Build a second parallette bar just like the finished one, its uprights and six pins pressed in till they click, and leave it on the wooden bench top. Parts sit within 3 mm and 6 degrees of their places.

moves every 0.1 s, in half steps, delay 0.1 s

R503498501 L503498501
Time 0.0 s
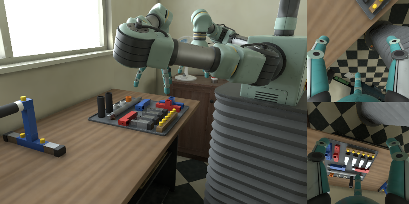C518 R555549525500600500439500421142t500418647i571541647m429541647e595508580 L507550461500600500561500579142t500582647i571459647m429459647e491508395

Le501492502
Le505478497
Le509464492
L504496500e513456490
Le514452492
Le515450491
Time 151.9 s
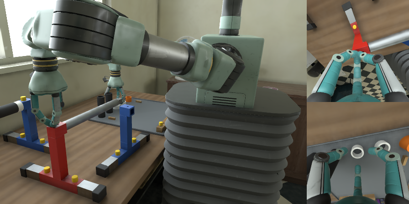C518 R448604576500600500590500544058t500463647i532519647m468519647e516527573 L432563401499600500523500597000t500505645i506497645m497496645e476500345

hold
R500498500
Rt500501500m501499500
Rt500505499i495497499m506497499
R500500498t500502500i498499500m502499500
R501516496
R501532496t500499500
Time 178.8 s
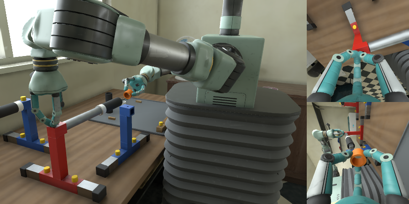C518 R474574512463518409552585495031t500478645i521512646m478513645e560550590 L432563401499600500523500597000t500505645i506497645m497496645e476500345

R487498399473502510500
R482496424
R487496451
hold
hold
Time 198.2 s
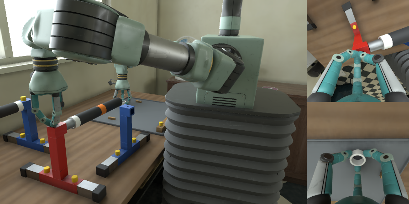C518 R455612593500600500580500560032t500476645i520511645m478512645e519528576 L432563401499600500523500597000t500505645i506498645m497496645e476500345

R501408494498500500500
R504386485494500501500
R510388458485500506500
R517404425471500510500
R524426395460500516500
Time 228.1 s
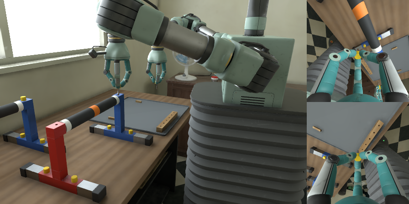C518 R505560525500600501592500461010t500488645i511506645m488507645e551493580 L468548453500600500408500539010t500512645i511494645m488493645e485491386

R407456394 L417492378
R406466392 L419492378
R408470389 L419492378
R408472389 L419492378
R408472389i465480469m536480467 L417492378
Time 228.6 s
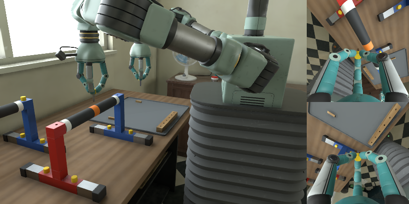C518 R486552505501600501592500461010t500488645i511506645m488507645e532487560 L451547429500600500408500539010t500512645i511494645m488493645e489491371

R410474391498500502500 L419492380
R415478399 L424496387
R425486409 L432502400
R444504433 L452516428
R466522460 L472526455
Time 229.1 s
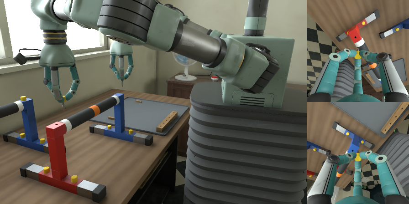C518 R468548484500600501592500461010t500488645i511507645m488507645e519486537 L436547407501600501408500539010t500512645i511494645m488493645e492492364

R485522482 L489526479
L497514494
R502504500
hold
Lt500472481i465519468
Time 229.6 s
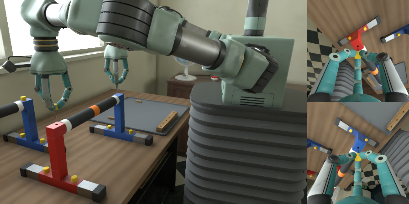C518 R465551481500600501592500461010t500488645i511507645m488507645e515489531 L433551403500600500408500539010t500512645i511494645m488493645e491495362

hold
hold
hold
R505498503 L505496505
R507498505 L505496507
hold
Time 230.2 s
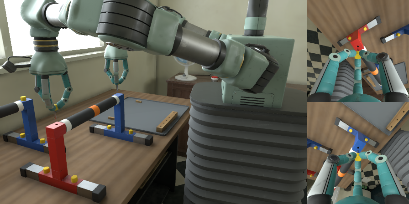C518 R465551480500600501592500461010t500488645i511507645m488507645e515489531 L433551403500600500408500539010t500512645i511493645m488493645e491495362

R505498505
hold
L504496501
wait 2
R502502502498500500500i465481470 L504502499
R502508502 L504508499
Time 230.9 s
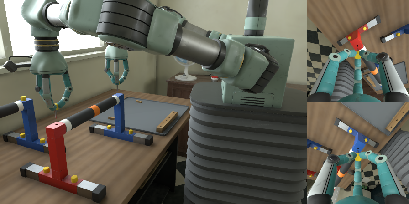C518 R465551481500600501592500461010t500488645i511507645m488507645e515489531 L433551403500600500408500539010t500512645i511493645m488493645e491495362

R502514502496500499500 L502514498
R502518502494500499500 L502518498500500498500
R502518502 L502518498
R503518504 L504516499
R503516504 L504516501
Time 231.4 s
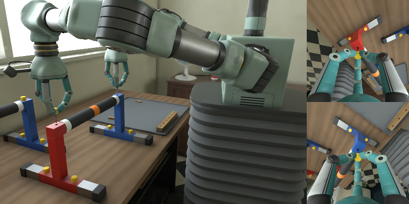C518 R465555481501600498592499461010t500488645i511507645m488507645e515491533 L433555403501600500408501539010t500512645i511493645m488493645e491497362

R503514504 L504516501
R502516502t499527481m536479466 L504518501
R502520502 L504520501
R502524502 L502522502
R504526501 L504524501
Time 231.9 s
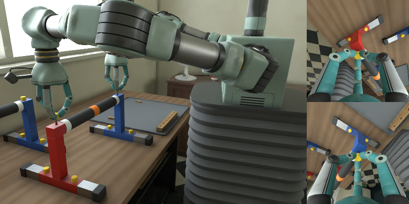C518 R465558481501600497592498461010t500488645i511507645m488507645e514494533 L433558403501600500408501539010t500512645i511493645m488493645e490499362

R502530502 L504530501
R502532502 L502532502
R502530502 L502530500
R502530502 L502530500
R500522500500500498500
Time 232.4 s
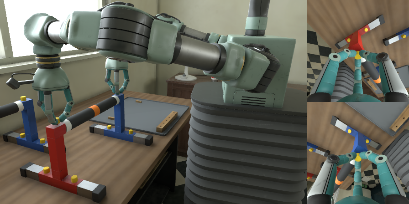C518 R465562481500600497592499461010t500488644i511507645m488507645e513496534 L433563403500600500408500539010t500512645i511494645m488493645e490501361

R502514502
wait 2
R502504502t500514492i480489487m521488486 L502504502500500500500t500485492i480511488m521512487
R504498501502502500500t500499500i499500500m501500500 L503496504t500501500i499500500m501500500
R504496501t500499500i501501500m499501500 Lt500501500i501499500m499500500
R502498502500500502500t500498500i502501500m498501500 Lt500502500i502499500m498499500
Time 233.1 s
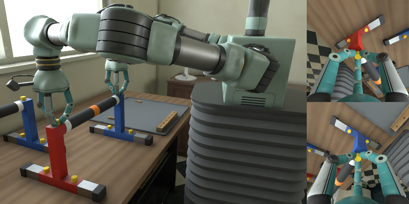C518 R465563481501600497592498460012t500487645i512507645m487507645e513497534 L433563403500600500408500539012t500513645i512493646m487492646e490502361

Rt500497500i502501500m498501500 Lt500503500i502499500m498499500
R504494501t500491500i508504500m493504500 L504492501t500509500i507496500m493497500
R504474501t500489501i512506501m491505501 L504472501t500511501i512494500m489494500
R508450503t500491501i512507501 L506450499t500509501m488494500
R521422507t500495501i505503501 L512422486t500505501i505497501m493496501
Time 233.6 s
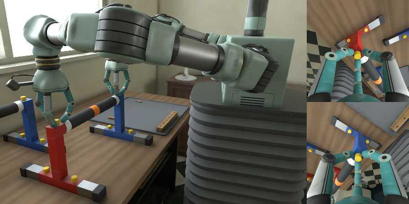C518 R465562481500600497592499460029t500477645i520511646m481512646e514496534 L433562403500600500408500539029t500522646i519489646m480488646e490501361

R538404515 L518402467i501499501m499499501
R558398522 L527396448m501501501
R571402529 L531400435t500501500m502501500
R566420525 L530418441
R551440521 L524440452
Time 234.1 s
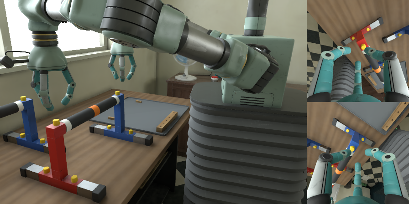C518 R472546484499600497592499460039t500473646i525514647m477514647e520485538 L436546396500600500408500539040t500527647i524486647m475486647e495492357

R532464514 L514464472
hold
hold
hold
hold
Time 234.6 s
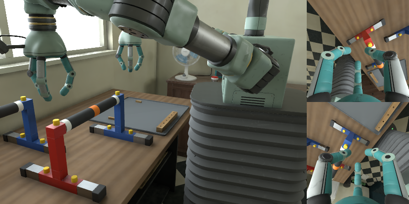C518 R478538486500600497592499460039t500473646i525514647m476514647e524480542 L438538390500600500408500539040t500528646i524486647m475486647e499489354

hold
hold
hold
hold
hold
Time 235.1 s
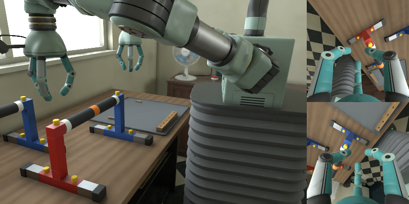C518 R479538486500600497592499460039t500473646i525514647m476514647e524480542 L438538390500600500408500539040t500528646i524486647m475486647e499489354

hold
hold
hold
hold
hold
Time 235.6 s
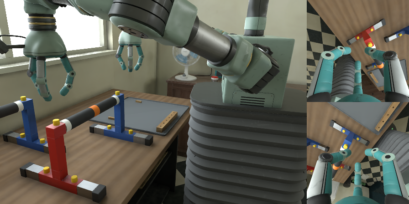C518 R478538486500600497592499460039t500473646i525514647m476514647e524480542 L438538390500600500408500539040t500528646i524486647m475486647e499489354

done
